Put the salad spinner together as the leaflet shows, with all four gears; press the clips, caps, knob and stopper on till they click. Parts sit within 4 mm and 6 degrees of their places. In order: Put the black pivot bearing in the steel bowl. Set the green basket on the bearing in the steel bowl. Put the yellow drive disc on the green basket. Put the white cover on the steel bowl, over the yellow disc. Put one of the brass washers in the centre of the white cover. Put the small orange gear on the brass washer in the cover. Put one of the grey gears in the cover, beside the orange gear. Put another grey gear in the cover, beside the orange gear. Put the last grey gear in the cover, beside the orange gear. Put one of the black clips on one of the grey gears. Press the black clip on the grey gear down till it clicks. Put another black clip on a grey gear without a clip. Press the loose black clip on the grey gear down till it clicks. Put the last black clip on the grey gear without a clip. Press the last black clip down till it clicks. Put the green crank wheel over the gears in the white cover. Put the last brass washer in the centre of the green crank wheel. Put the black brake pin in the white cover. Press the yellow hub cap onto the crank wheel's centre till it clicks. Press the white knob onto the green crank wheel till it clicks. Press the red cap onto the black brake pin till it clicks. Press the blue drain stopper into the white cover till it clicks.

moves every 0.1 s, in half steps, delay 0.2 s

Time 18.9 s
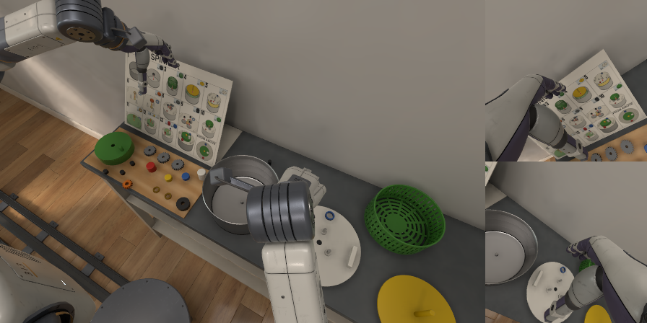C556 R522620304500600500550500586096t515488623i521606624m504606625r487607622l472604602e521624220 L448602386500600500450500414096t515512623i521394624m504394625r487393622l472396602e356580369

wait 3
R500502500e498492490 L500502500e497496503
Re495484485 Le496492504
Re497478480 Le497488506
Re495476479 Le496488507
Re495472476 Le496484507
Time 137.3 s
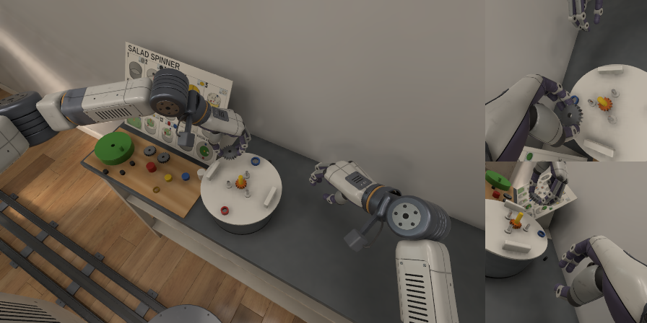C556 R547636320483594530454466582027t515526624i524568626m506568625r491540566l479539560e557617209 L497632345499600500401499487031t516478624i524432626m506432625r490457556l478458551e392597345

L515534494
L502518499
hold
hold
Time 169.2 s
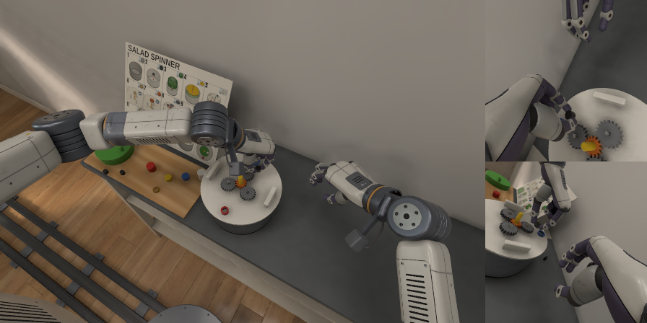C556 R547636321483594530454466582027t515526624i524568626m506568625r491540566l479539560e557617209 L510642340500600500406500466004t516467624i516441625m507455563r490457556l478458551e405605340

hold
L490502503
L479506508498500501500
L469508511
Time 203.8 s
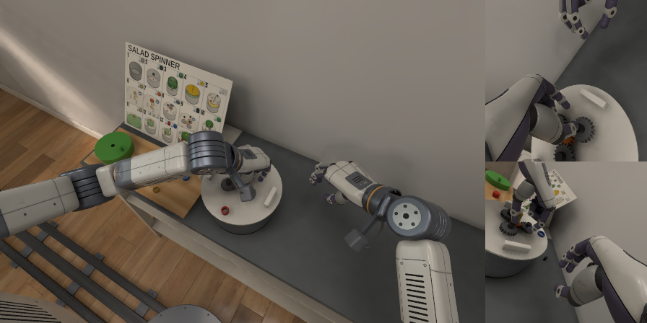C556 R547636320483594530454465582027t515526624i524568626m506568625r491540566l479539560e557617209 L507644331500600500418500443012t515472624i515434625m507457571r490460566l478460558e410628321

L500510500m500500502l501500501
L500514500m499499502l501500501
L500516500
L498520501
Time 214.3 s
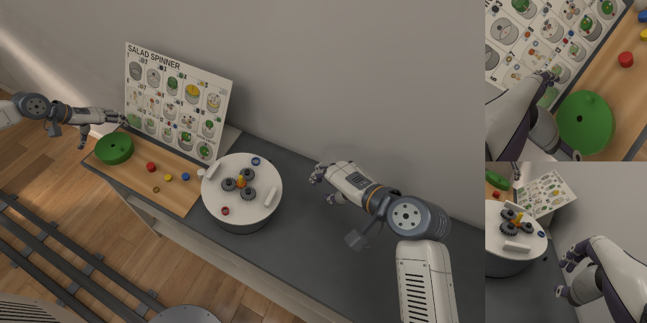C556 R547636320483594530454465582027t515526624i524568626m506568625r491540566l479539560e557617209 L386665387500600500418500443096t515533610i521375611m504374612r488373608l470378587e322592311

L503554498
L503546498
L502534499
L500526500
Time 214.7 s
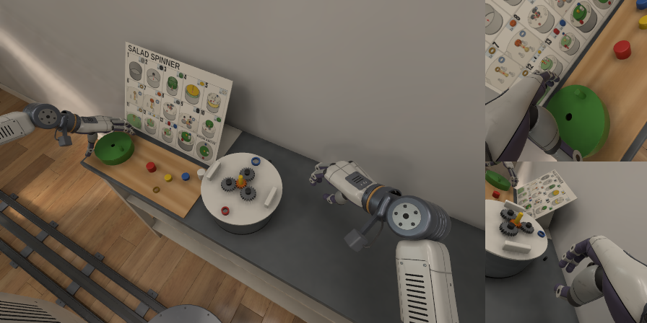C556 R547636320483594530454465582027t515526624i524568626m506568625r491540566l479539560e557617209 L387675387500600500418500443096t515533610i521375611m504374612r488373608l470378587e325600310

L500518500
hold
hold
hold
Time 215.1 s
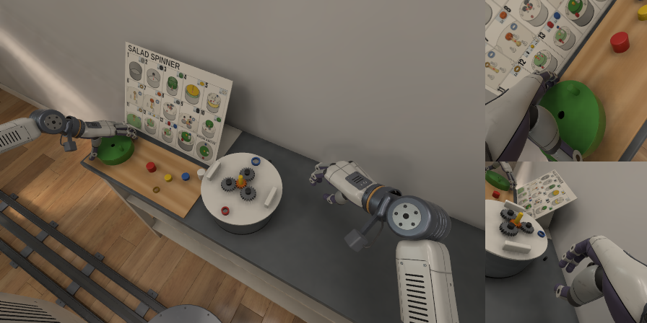C556 R547636320483594530454465582027t515526624i524568626m506568625r491540566l479539560e557617209 L387679387500600500418500443096t515533610i521375611m504374612r488373608l470378587e326603310

Li500506504m500505504r500505504l501504504
hold
Li500505504m500505504r500505504l501503504
Li500504503m500505504r500505504l501502503
Li500504503m500505504r500505504l501504504
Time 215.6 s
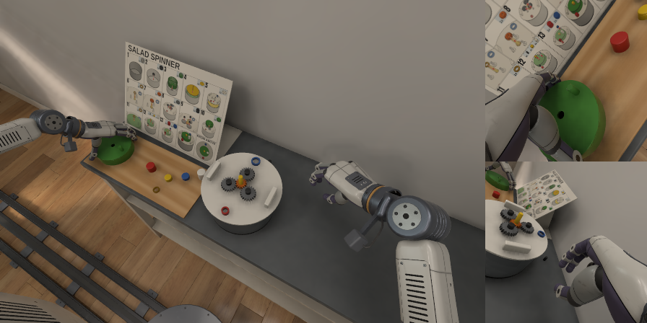C556 R547636320483594530454465582027t515526624i524568626m506568625r491540566l479539560e557617209 L387679387500600500418500443096t515533610i521380615m504379616r488378612l471381591e326603310

Li500505504m500505504r500505504l500505504
Li500504503m500506503r500505503l500505504
Li500500499m500506504r500506503l500505504
Li500499499m500506503r499506503l500506504
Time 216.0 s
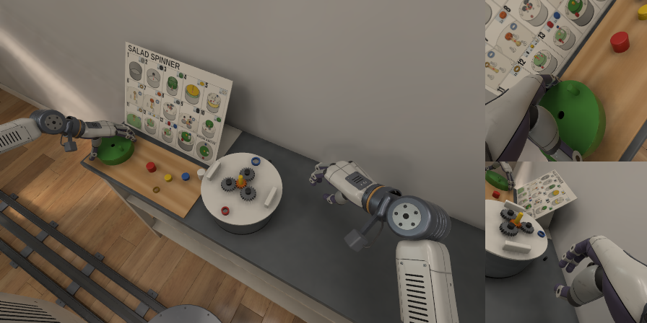C556 R547636320483594530454465582027t515526624i524568626m506568625r491540566l479539560e557617209 L387679387500600500418500443096t516533610i521384619m504385621r488384617l472387596e326603310

Lt500498501i500503501m500500499r499506504l500506505
Lt500492505i500507504m500502499
Lt500486508i500511505m500504500
Lt500483509i500512505m500507502r501505501
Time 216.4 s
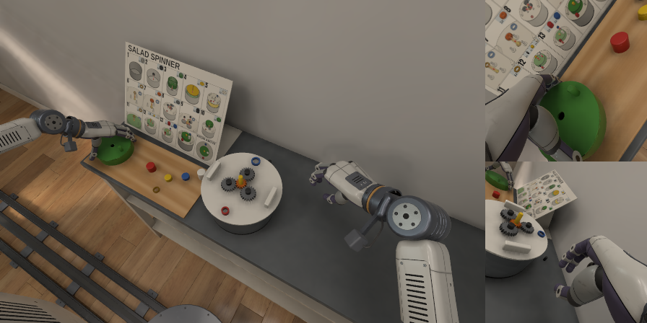C556 R547636320483594530454465582027t515526624i524568626m506568625r491540566l479539560e557617209 L387679387500600500418500443096t516532611i521386619m504387622r487391621l472394601e326603310

Lt498489505i499513504m500508502
Lt497492503m500509502r501507502
Lt496493502
Lt496494502m501510502
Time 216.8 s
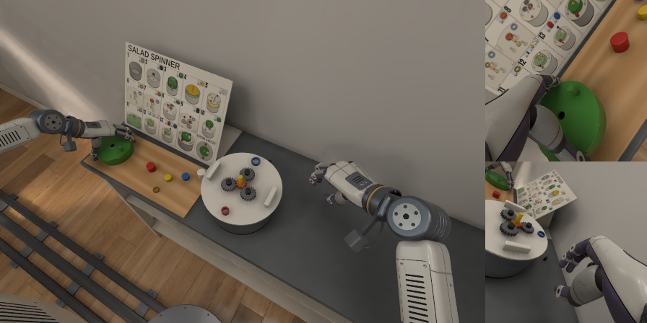C556 R547636320483594530454465582027t515526624i524568626m506568625r491540566l479539560e557617209 L387679387500600500418500443096t517523617i521387619m504387622r487391621l472394601e326603310

hold
Lt495495501r501508502
L500502500
L500490500t494496501i500513505
L504476500
L526460489
L551452477t495497500
L574452464
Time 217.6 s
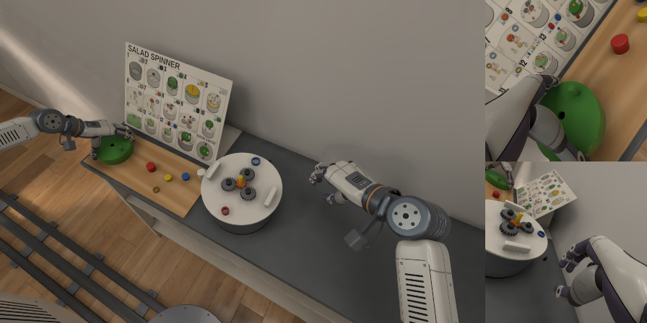C556 R547636321483594530454466582027t515526624i524568626m506568625r491540566l479539560e557617209 L388676387500600500418500443096t516524617i522387620m504387622r487391621l472394601e325600310

L587454459
L595458456
L598460457499498498500
L595460456m501511502r502509502
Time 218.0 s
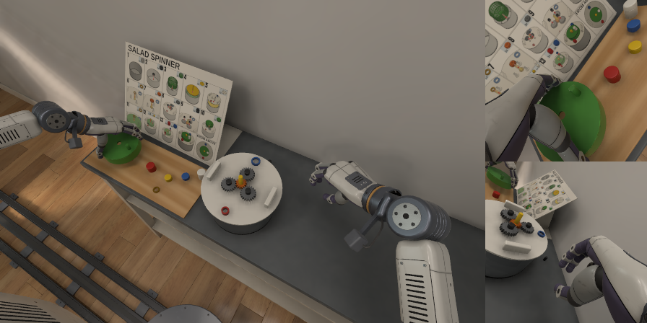C556 R547636320483594530454465582027t515526624i524568626m506568625r491540566l479539560e557617209 L403667380500600500418500443096t516523617i522387620m504388622r487391621l472394601e326599312

L592460456
L594458455
L594460455
L595460456500498500500
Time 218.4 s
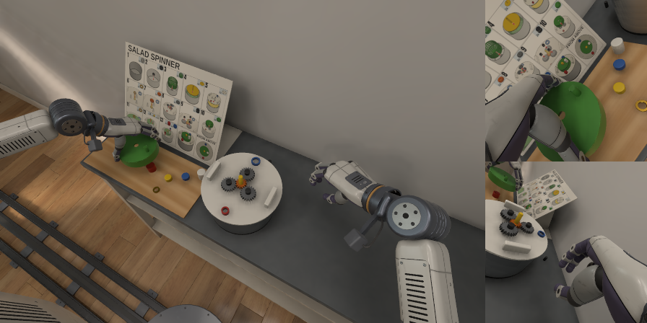C556 R547636320483594530454466582027t515526624i524568626m506568625r491540566l479539560e557617209 L422659371500600500419500442096t516524617i522387620m504388622r487392621l472394601e333607315

L593460457i498514504
L595460456
L594460455
L594460455500500500500
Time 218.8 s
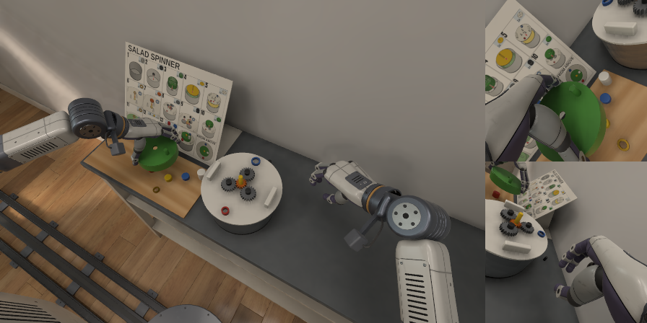C556 R547636321483594530454466582027t515526624i524568626m506568625r491540566l479539560e557617209 L441651362500600500419500441096t516524617i522388620m504388622r487392621l472394601e346616320

L594458455
L595458456500498500500
L593460457
L594460455
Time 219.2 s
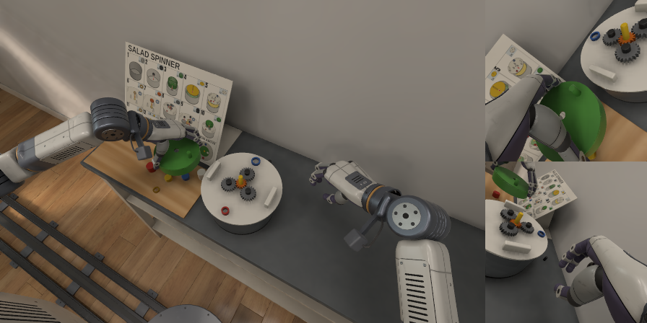C556 R547636321483594530454466582027t515526624i524568626m506568625r491540566l479539560e557617209 L460643353500600500420500440096t516524617i522388620m504388622r487392621l472394601e365622326

L592460456t496496501i498512504
L594460455
L594460455500498500500
L594460455
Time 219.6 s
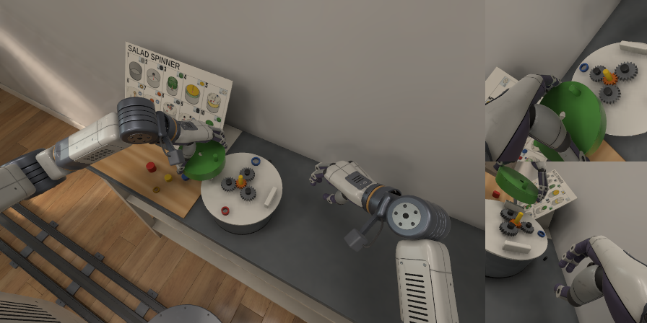C556 R547636321483594530454466582027t515526624i524568626m506568625r491540566l479539560e557617209 L479635344500600500420500440096t517524617i521388620m504388622r487392621l472394601e388624329

L589466458
L564492470502500499500
L532516484
L510520494
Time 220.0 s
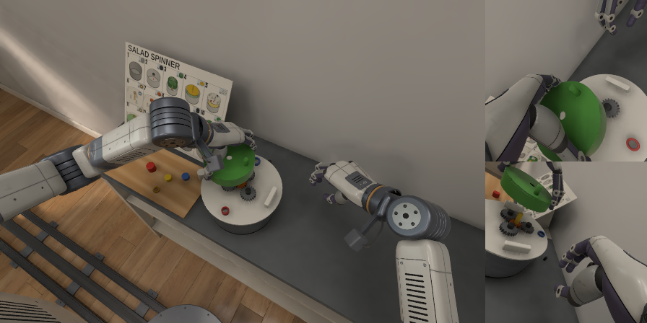C556 R547636320483594530454466582027t515526624i524568626m506568625r491540566l479539560e557617209 L497628336500600500421500439096t518523617i521388620m504388622r487392621l472394601e407621329

hold
hold
L500500500
hold
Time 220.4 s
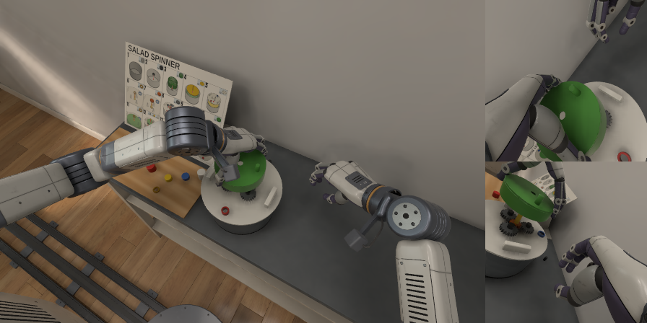C556 R547636321483594530454466582027t515526624i524568626m506568625r491540566l479539560e557617209 L499631334500600500421500439096t518523617i521388620m504388622r487392621l472394601e407623327

L500506500
L500518500498500501500t493496501i499513504m502511502
L499532498497502499500
L499544498496504498500
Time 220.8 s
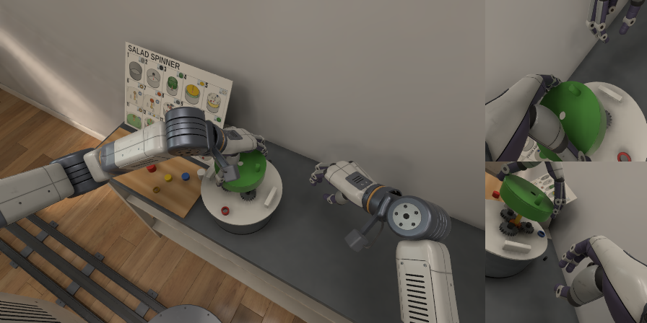C556 R547636320483594530454465582027t515526624i524568626m506568625r491540566l479539560e557617209 L499632334500600500421500439096t518523617i521388620m504388622r487392621l472394601e407623327

L497548499496504498500
L499548498497504499500e479514491
L500538500497504499500e484508496
L500526500
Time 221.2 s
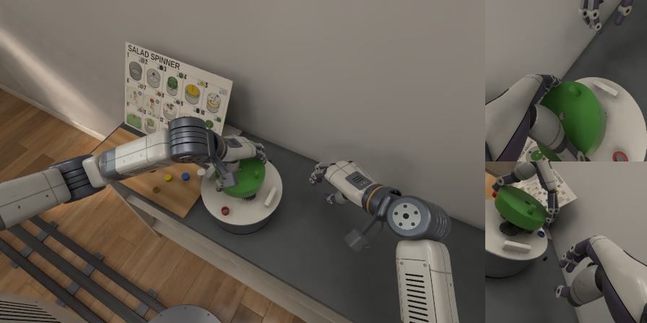C556 R547636320483594530454465582027t515526624i524568626m506568625r491540566l479539560e557617209 L499641334501600498419499441096t517524617i522388620m505388622r487392621l472394601e403627325

L500516500
L499510498
L499506498
L500502500
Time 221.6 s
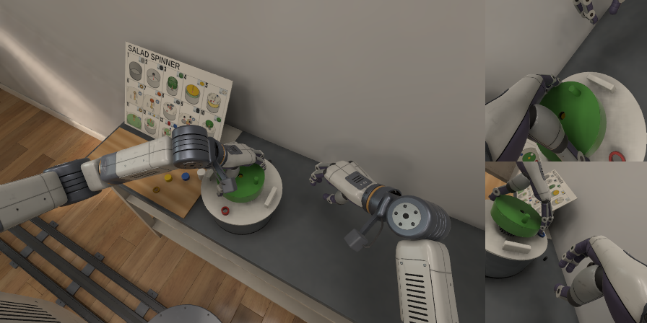C556 R547636321483594530454465582027t515526624i524568626m506568625r491540566l479539560e557617209 L499646334501600497419499442096t517524617i522388620m505388622r488392621l472394601e401628324

hold
hold
hold
L499512498t496496501m501510502
L499524498
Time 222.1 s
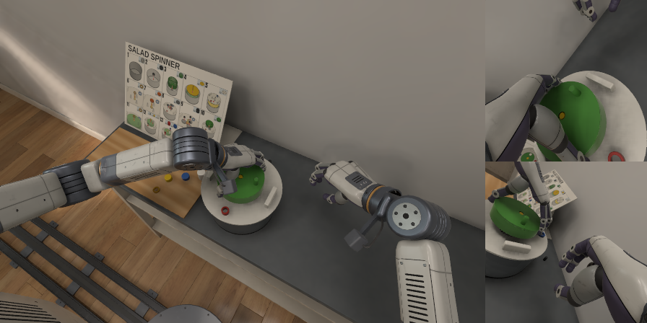C556 R547636320483594530454465582027t515526624i524568626m506568625r491540566l479539560e557617209 L499647334501600497419499442096t517524617i522388620m505388622r487392621l472394601e401628324

L500524500
L501514502
hold
hold
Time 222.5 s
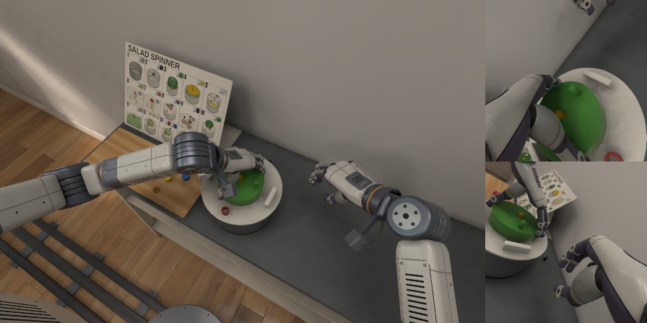C556 R547636321483594530454465582027t515526624i524568626m506568625r491540566l479539560e557617209 L499651334501600497418499442096t517524617i522388620m504388623r488392621l472394601e400629323

L499502498
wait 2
L500504500t500498501i499506502m500505501r501504501
Lt500501500i500500501m500500501r500501500
Lt499502499i500498499m500498499r500498499l500498498
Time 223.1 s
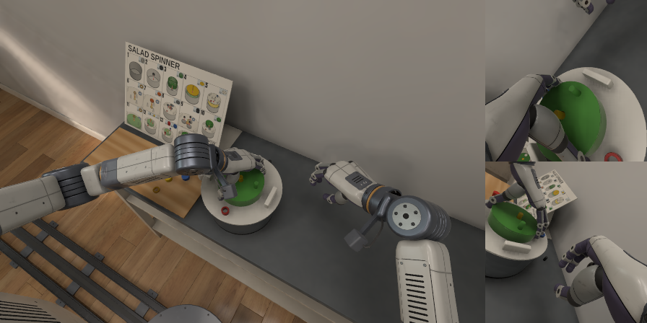C556 R547636320483594530454465582027t515526624i524568626m506568625r491540566l479539560e557617209 L499651334502600497419500442096t518524617i522388620m504388622r487391621l472394601e400630323

Lt499504497i500497498m500496497r500496498l500496497
Lt501507494i500491492m500493492r500484489l499485488
Lt497508491i499488489m500487489r501486490l499488490
Lt494505493i499492494m500490493r500492493l500492493
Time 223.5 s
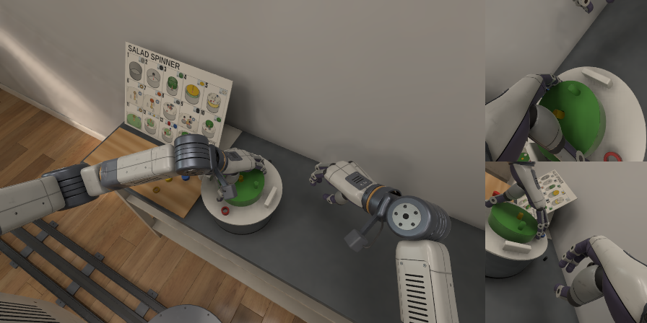C556 R547636320483594530454465582027t515526624i524568626m506568625r491540566l479539560e557617209 L499651334501600497419499442096t518530613i522382616m504383619r487384617l471388597e400630322

Lt497501498m500495497r500496496l499496495
L500486500t500498502i500501501l499496496
L500462500i500501501
L500440500l500499499
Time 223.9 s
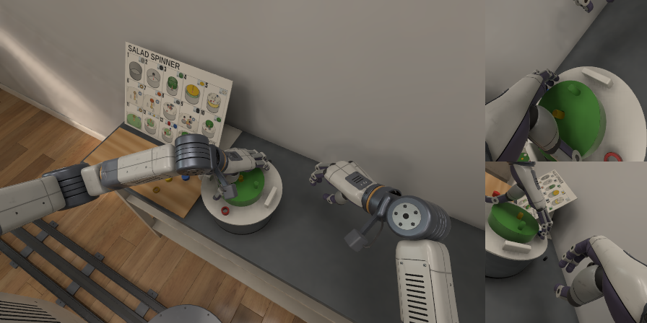C556 R547636320483594530454465582027t515526624i524568626m506568625r491540566l479539560e557617209 L499651334501600497419499442096t514534608i521374610m504373612r487374608l470379588e400629323

L500432500t500499501
L500448500
L500472500
hold
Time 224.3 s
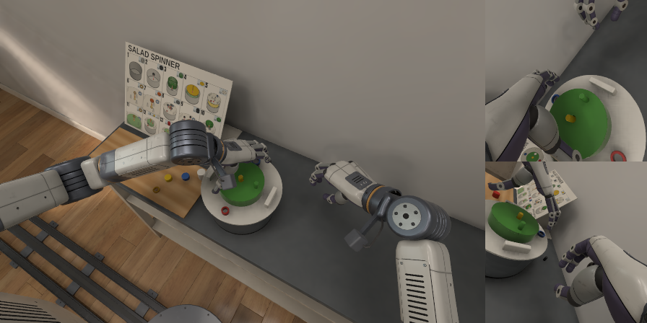C556 R547636320483594530454465582027t515526624i524568626m506568625r491540566l479539560e557617209 L499639334502600497419499442096t515533610i521374611m504373612r487373608l471379588e403626326

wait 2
Li499501501m500501500
Lt500496504i498505505m500515504r500509504l500500501
Lt502490508i496512509m500557498r500544508l501519513
Lt501484511i495517511m501571478r501577484l505560513
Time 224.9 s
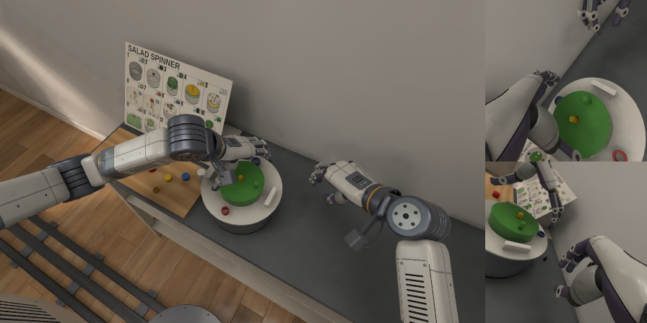C556 R547636320483594530454465582027t515526624i524568626m506568625r491540566l479539560e557617209 L499638334501600497419499442096t515533610i521375611m504375612r487374608l471379588e404625326

Lt501484509i496515508m502559459r502570459l508577485
Lt501489505r501538454l507556460
Lt499495502l503521461
Lm500502495r501501494
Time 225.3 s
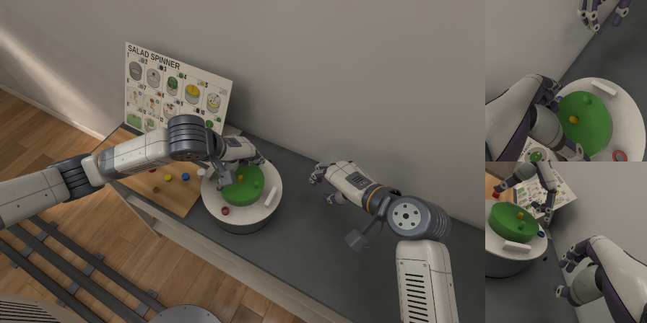C556 R547636320483594530454465582027t515526624i524568626m506568625r491540566l479539560e557617209 L499638334501600497419499442078t516515622i515392623m505452584r489456583l477453590e404625326

Lm500500498r500500498
L488498503t499488502i500511502r500500498l500500498
L463494508500502500500i500512502
L435492515500506500500t500487500i500512500
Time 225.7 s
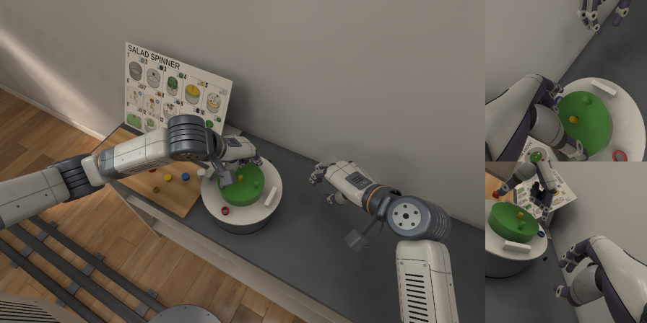C556 R547636320483594530454465582027t515526624i524568626m506568625r491540566l479539560e557617209 L499638334501600497419499442071t515512623i515395624m506456575r490460568l478461561e403625326

L411494517502510499500t500491496
L398502520503510501500t500490490
L396514521501510502500t501488483i500507487
L398528520501510502500t501490486i501511482e379488491
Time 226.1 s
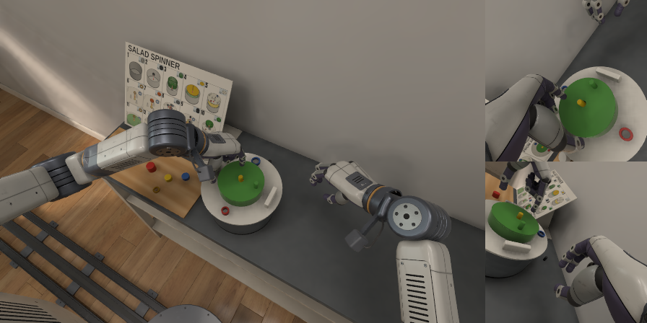C556 R547636320483594530454465582027t515526624i524568626m506568625r491540566l479539560e557617209 L485637337502600498416500446046t515495623i515411626m506456574r490460566l478461560e387626327

L404540519500512500500t501489492i501509485
L407550519500512500500t500492497i501509493
L411556517500510500500i500503499
L412562516501510502500i500505500
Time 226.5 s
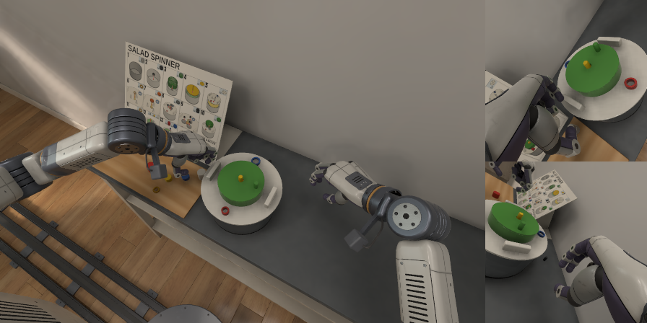C556 R547636320483594530454465582027t515526624i524568626m506568625r491540566l479539560e557617209 L465643341501600499412500452026t516481607i516423608m506456574r490460566l478461560e363623324

L415564517501510502500i500503500
L415566517500510500500
L418568518502510499500t500501500i500503499r500499499l501500499
L419570517502510499500i500501500
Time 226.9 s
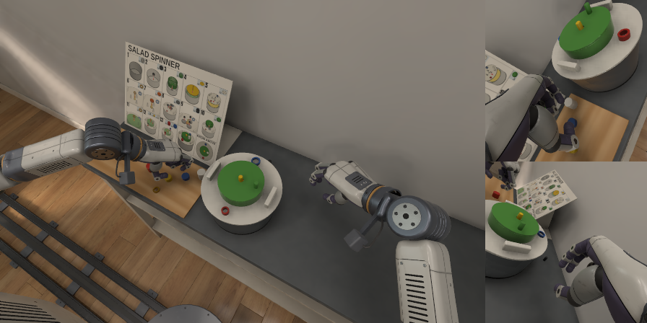C556 R547636320483594530454465582027t515526624i524568626m506568625r491540566l479539560e557617209 L447656344500600499409500459020t516477606i517429608m506456574r490460566l478461560e343616317

L423574515501508502500t501497499i501504498m500500499r500500499
L440568512501506502500t501499500i500499500m501500500r500500501
L466560506500504500500r500500501
L489542502m500500501
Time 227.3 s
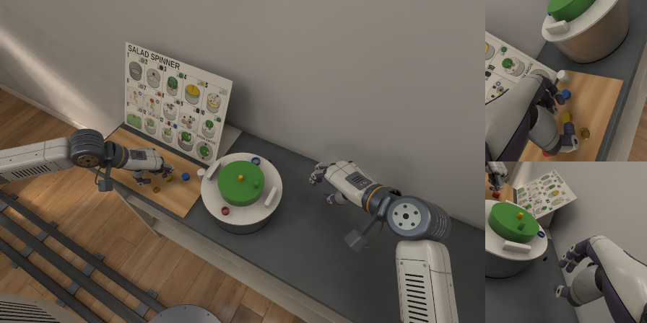C556 R547636320483594530454465582027t515526624i524568626m506568625r491540566l479539560e557617209 L432670347500600500406500465017t517476606i517432607m506456574r490460566l479461559e332609312

L500520500
L500506500
hold
hold
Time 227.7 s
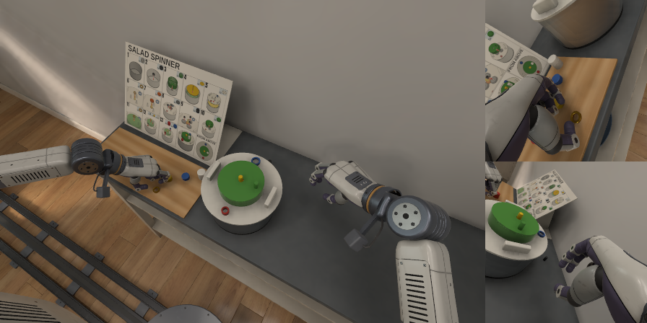C556 R547636320483594530454465582027t515526624i524568626m506568625r491540566l479539560e557617209 L429677348500600500406500466019t517476606i517429607m506456575r490460566l479461559e332610311

L501514502
L501526502
L500534500
L498530501
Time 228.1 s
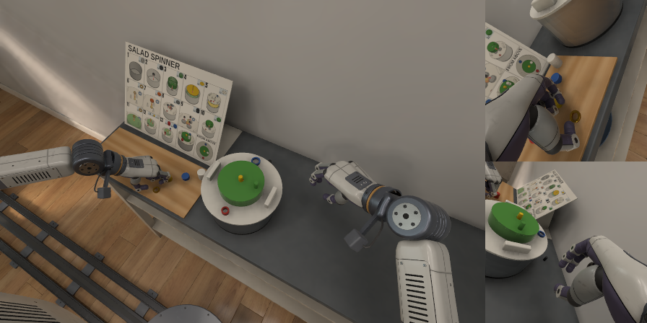C556 R547636320483594530454465582027t515526624i524568626m506568625r491540566l479539560e557617209 L429680348500600500406500466019t517476606i517429607m506456575r490460566l479461559e332611311

L498524501
L500516500
L502512499
L500510500
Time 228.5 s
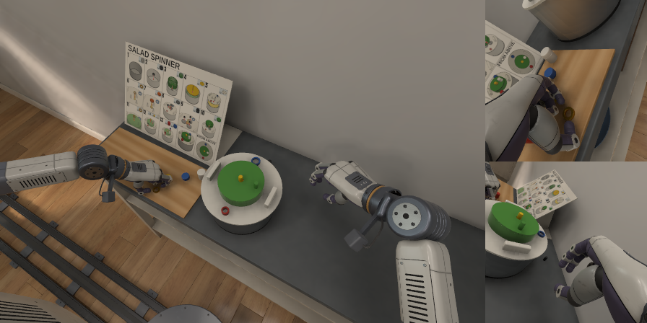C556 R547636320483594530454465582027t515526624i524568626m506568625r491540566l479539560e557617209 L429684348500600500406500466019t517476606i517429607m506456575r490460566l479461559e334614310

hold
Li500499501
hold
Lt499500501
Li499499502
L499504498t500495500i500504501
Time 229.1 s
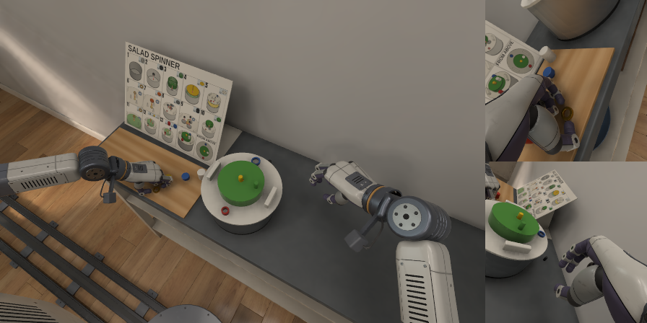C556 R547636320483594530454465582027t515526624i524568626m506568625r491540566l479539560e557617209 L429685348500600500406500466018t517476606i517430607m506456575r490460566l479461559e334614310

L500502500
L498500501i501504501
L497500499i500504500
Lt500499500i500505500
Lt500503500i500505500
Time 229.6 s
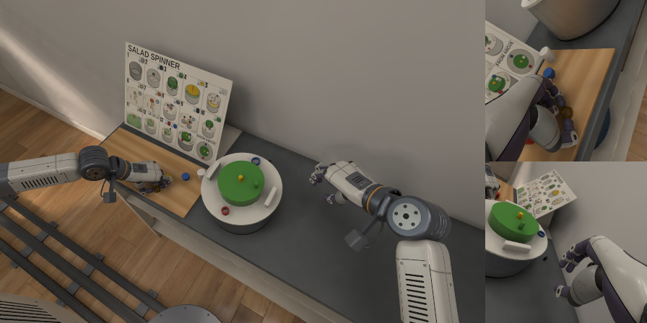C556 R547636320483594530454465582027t515526624i524568626m506568625r491540566l479539560e557617209 L429685348500600500406500466011t517472606i518434608m506456575r490460566l479461559e334614310

Li501504500
Lt501500500i500501500
Lt500496499i500501499m500500498r500500498l500499499
Lt500495499i500502499m500500497r500500497l500500497
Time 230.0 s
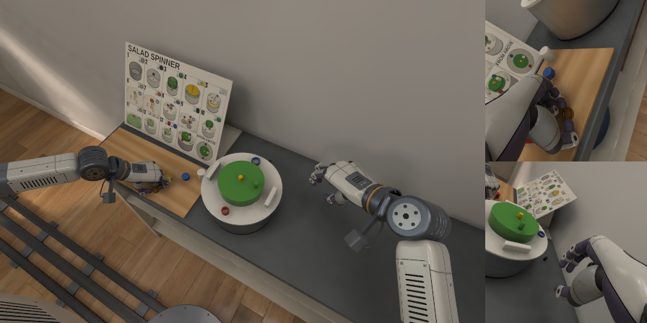C556 R547636320483594530454465582027t515526624i524568626m506568625r491540566l479539560e557617209 L429685348500600500406500466011t517474606i518439607m506456575r490460566l479461559e334614310

Lt500496499m500500497r500500497
Li500504499m500500497r500500497l501500497
Lm500500497r500500497
Lm500500497r500500497l501499498
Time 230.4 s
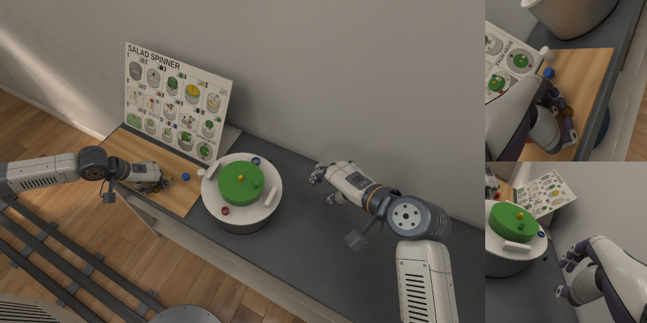C556 R547636320483594530454465582027t515526624i524568626m506568625r491540566l479539560e557617209 L429685348500600500406500466008t517470606i518438607m506456571r490460563l479461556e334614310

L501496502m500500497r500500497l500499498
L501488502
L500480500i501504498m500500497r500499498l500499498
L503472498
